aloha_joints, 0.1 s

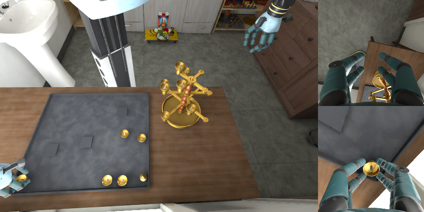R joints 43 78 -107 52 134 -37 -36, 245 -655 39, 0 0 -100, 99 -17 0, 21, tips 19 -19 131, 19 18 131, -19 19 131, -19 -19 131. L joints 99 64 -109 88 -86 79 -5, 502 378 299, 0 0 -100, 88 -47 0, 32, tips 19 24 131, 19 -24 131, -19 -24 131, -19 24 131. Torso joints 852. Base. Camera 622 -321 686, -36 39 -85, 68 74 5
[1.729, 1.122, -1.898, 1.543, -1.495, 1.384, -0.084, 0.29, 0.019, 0.024, 0.131, 0.019, -0.024, 0.131, -0.019, -0.024, 0.131, -0.019, 0.024, 0.131, 0.743, 1.353, -1.874, 0.914, 2.339, -0.645, -0.636, 0.19, 0.019, -0.019, 0.131, 0.019, 0.018, 0.131, -0.019, 0.019, 0.131, -0.019, -0.019, 0.131, 0.852, 0.000, 0.000, 0.000]

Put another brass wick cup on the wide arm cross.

[1.729, 1.121, -1.898, 1.543, -1.495, 1.384, -0.084, 0.29, 0.019, 0.024, 0.131, 0.019, -0.025, 0.131, -0.019, -0.024, 0.131, -0.019, 0.025, 0.131, 0.735, 1.342, -1.872, 0.902, 2.347, -0.642, -0.641, 0.10, 0.019, -0.014, 0.131, 0.019, 0.012, 0.131, -0.019, 0.013, 0.131, -0.019, -0.013, 0.131, 0.852, 0.000, 0.000, 0.000]
